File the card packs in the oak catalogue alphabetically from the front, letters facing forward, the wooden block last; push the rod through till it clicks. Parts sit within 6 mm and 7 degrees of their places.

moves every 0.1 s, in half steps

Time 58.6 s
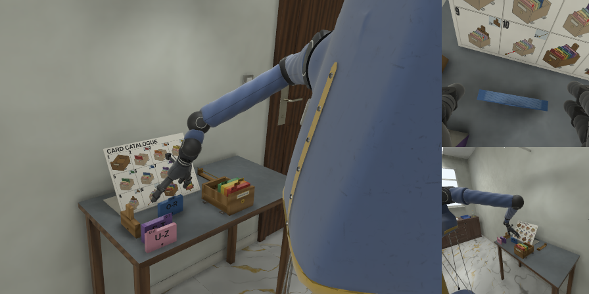C519 R452667575464587533560495580147t500415677i515584678m485584678e571536592

R505552497500504502500
R503546496
R503532496
R502516498
R503504496
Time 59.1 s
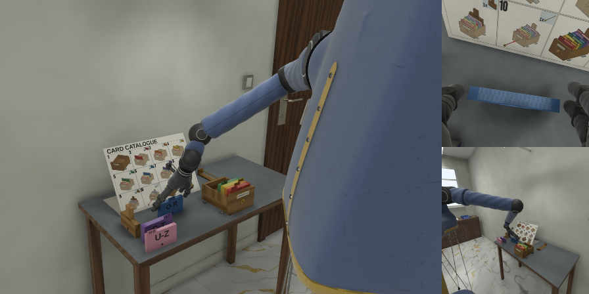C519 R452677575464587533561495579147t500415677i515584678m485584678e571544591

hold
hold
Rt500500499m500496500
Rt500509502m500484504
Rm500484504
Rt500510502m500484503
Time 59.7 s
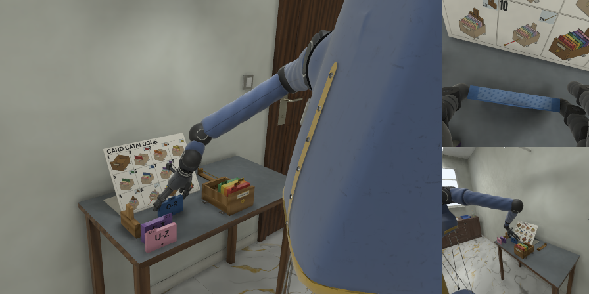C519 R452677575464587533561495579132t500422679i515584678m485570681e571544591

Rt500507501m500484502
Rt500506501m500484502
Rt500507501m500484501
Rt500510501m500484501
Rt500512502
Rt500515502
Rt500518503
Rt500519503
